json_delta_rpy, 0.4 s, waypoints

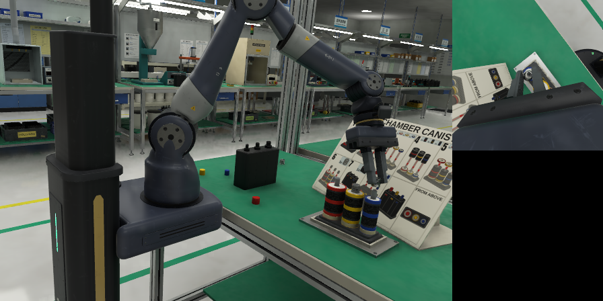R 371 -385 161, -18 -40 -90, -92 38 1, 20. Base. Camera -428 -757 413, 64 73 -25, 76 -64 7

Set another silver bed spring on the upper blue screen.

{"arm": {"position": {"x": -0.4, "y": 0.0, "z": -22.5}, "rotation": {"roll": -0.3, "pitch": 0.0, "yaw": 0.0}, "grip": 0.14}, "base": {"forward": 0.4, "left": -0.4, "turn_left": 0.0}}
